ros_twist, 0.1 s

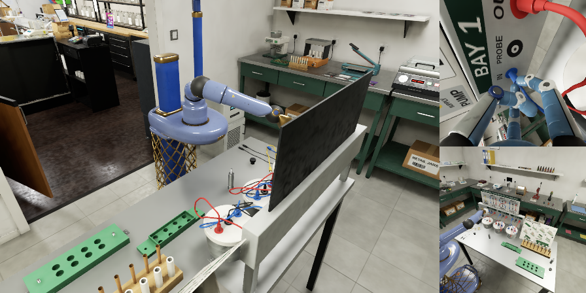R 810 -7 215, 84 25 -49, -55 39 -74, 22, tips 0 28 100, 9 11 145, -9 11 146. Base. Camera 1104 -984 794, -56 65 -51, 75 66 2

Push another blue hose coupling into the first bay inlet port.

twist: {linear: {x: -0.032, y: 0.006, z: -0.007}, angular: {x: 0.00, y: 0.00, z: 0.00}}
gripper: {position: 0.003}
thumb: {thumb_x: 0.000, thumb_y: 0.000, thumb_z: 0.000}
index: {index_x: 0.000, index_y: 0.000, index_z: 0.000}
middle: {middle_x: 0.000, middle_y: 0.000, middle_z: 0.000}
cmd_vel: {linear: {x: 0.000, y: 0.000}, angular: {z: 0.00}}
